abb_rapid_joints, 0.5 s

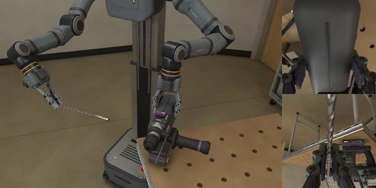R joints 51 -10 44 33 -90 -82, 642 25 211, 0 63 -78, -100 -2 -1, 7. L joints -2 56 112 52 -89 27, 460 397 196, 21 3 -98, -17 99 -1, 64. Torso joints 924. Camera 1157 708 802, -71 -42 -57, -51 86 0
T_ROB_R: MoveAbsJ [51.3,-9.9,44.5,32.6,-90.3,-81.9], vmax, fine, tool0;
T_ROB_R: g_MoveTo 6.6;
T_ROB_L: MoveAbsJ [-1.5,55.8,111.8,51.7,-89.4,27.3], vmax, fine, tool0;
T_ROB_L: g_MoveTo 63.6;
Set_torso [923.8];

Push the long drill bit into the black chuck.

T_ROB_R: MoveAbsJ [50.5,-7.8,45.1,36.8,-86.1,-103.5], vmax, fine, tool0;
T_ROB_R: g_MoveTo 0.0;
T_ROB_L: MoveAbsJ [-5.0,64.8,109.8,64.2,-81.2,2.7], vmax, fine, tool0;
T_ROB_L: g_MoveTo 53.8;
